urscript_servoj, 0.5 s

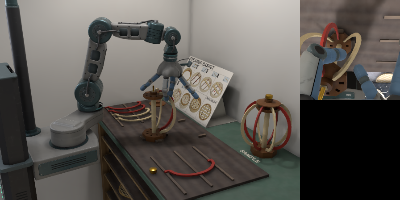R joints -35 64 7 96 -5 79 117, 502 -58 227, -3 4 -100, -77 -64 0, 26, tips 0 -22 157, 123 0 139, 0 23 158, -123 0 139. Torso joints 571. Base. Camera -287 -1317 753, 45 82 -35, 87 -49 -2
servoj([-0.6144, 1.1142, 0.1213, 1.6804, -0.0919, 1.3837, 2.0380])
rq_move(214)
set_thumb([0.000, -0.022, 0.157])
set_index([0.123, 0.000, 0.139])
set_middle([0.000, 0.023, 0.158])
set_ring([-0.123, 0.000, 0.139])
set_torso([0.571])
set_base([0.000, 0.000, 0.0000])

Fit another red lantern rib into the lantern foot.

servoj([-0.5972, 1.1114, 0.0320, 1.6233, -0.1435, 1.4528, 2.0402])
rq_move(213)
set_ring([-0.124, 0.000, 0.138])
set_base([0.000, 0.000, -0.0003])
